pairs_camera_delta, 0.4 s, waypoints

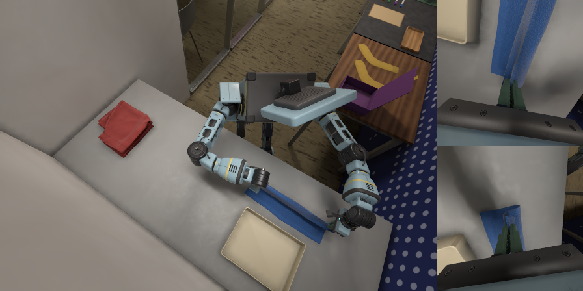R 207 196 1048, 13 26 96, 52 -84 15, 4. L 544 392 960, -11 52 85, 53 -69 50, 3. Base. Camera 1907, 4 -43 -90

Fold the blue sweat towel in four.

R: position x=+20 y=-39 z=-6 rotation rx=-4.0 ry=-3.1 rz=+0.8 grip=+1 | L: position x=+22 y=-37 z=-6 rotation rx=+3.8 ry=+2.4 rz=-0.8 grip=+1 | base forward=+0 left=+0 turn_left=+0.0
